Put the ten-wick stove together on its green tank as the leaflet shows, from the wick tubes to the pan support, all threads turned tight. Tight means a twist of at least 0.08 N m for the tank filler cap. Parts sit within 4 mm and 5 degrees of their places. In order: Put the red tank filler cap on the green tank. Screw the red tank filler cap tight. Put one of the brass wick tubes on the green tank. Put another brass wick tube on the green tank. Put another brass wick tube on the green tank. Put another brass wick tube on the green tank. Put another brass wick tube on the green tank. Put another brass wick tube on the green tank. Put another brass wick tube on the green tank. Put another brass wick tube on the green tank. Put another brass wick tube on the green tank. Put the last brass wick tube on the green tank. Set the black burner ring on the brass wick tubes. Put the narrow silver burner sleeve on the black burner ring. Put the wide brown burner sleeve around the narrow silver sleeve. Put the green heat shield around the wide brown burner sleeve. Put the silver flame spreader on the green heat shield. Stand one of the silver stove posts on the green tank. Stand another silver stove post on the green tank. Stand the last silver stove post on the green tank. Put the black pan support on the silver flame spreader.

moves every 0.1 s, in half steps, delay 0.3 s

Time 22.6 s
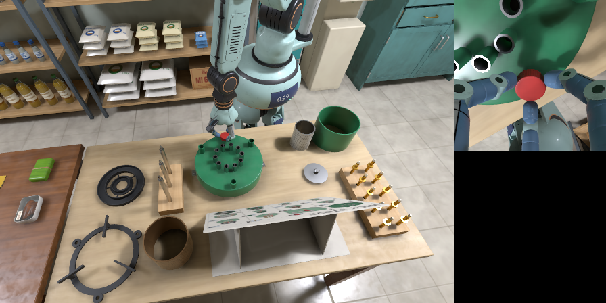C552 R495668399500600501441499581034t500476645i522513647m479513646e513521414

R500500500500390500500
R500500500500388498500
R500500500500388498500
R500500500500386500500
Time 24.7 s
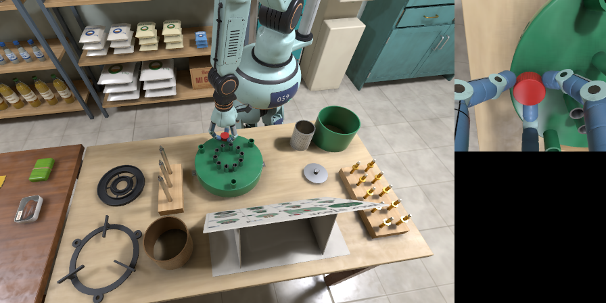C552 R495670399500600500471500404030t500475646i520510647m481511647e512523413

R500498500500598500500
R500498500500600500500
R500500500500600500500i474488484
R502498500500602500500
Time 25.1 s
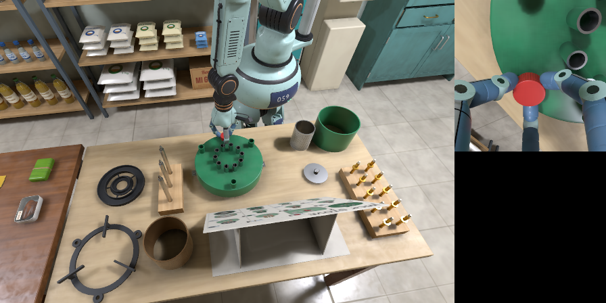C552 R495670399500600500415500447027t500478645i519509646m482511646e512523412

R502498500500600500500
R502500500500600500500
R502498500500598500500
R502498500500600500500
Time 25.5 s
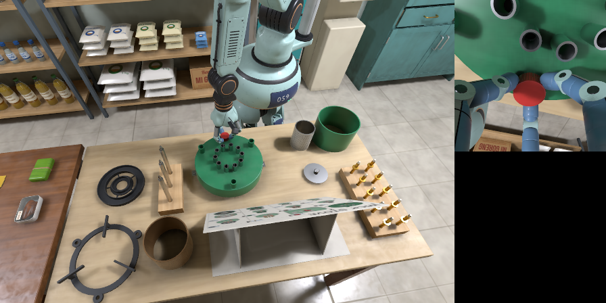C552 R495670399500600500402500519027t500478645i518510646m481511646e512523412

R502500500500598500500
R502498500500602500500
R502498498500600500500
R502500498500598500500
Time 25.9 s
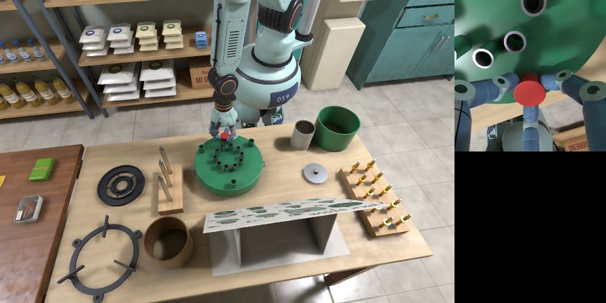C552 R495671399500600500441500581027t500478645i518510646m482512646e512523412

R502498498500600500500
R502498498500600500500
R500500498500600502500
R500500498500592502500
